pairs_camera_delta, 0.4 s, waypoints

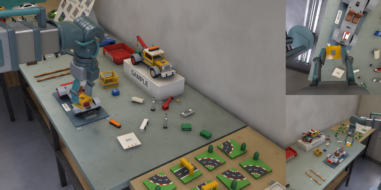R -194 2 946, -20 76 62, 60 -41 69, 43. Base. Camera 620, 1 -85 -53

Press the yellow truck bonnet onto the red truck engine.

position x=-6 y=-30 z=+56 rotation rx=+1.1 ry=+17.0 rz=+12.2 grip=-10 | base forward=+0 left=+0 turn_left=+0.0
